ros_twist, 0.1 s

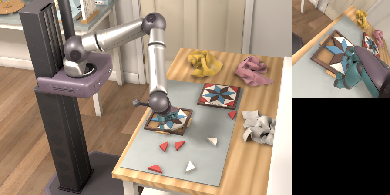R 461 -66 30, 0 0 -100, -4 100 0, 22, tips 17 21 107, 17 73 108, 6 43 69, -10 41 62, -22 40 56. Base. Camera 891 -1338 1123, -30 76 -57, 94 32 -7

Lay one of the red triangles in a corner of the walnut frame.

twist: {linear: {x: 0.035, y: -0.186, z: 0.035}, angular: {x: 0.00, y: 0.01, z: -0.14}}
gripper: {position: 0.022}
thumb: {thumb_x: 0.000, thumb_y: 0.000, thumb_z: 0.000}
index: {index_x: 0.000, index_y: 0.000, index_z: 0.000}
middle: {middle_x: 0.000, middle_y: 0.000, middle_z: 0.000}
ring: {ring_x: 0.000, ring_y: -0.005, ring_z: 0.010}
little: {little_x: 0.000, little_y: 0.000, little_z: 0.000}
cmd_vel: {linear: {x: 0.000, y: 0.000}, angular: {z: 0.00}}
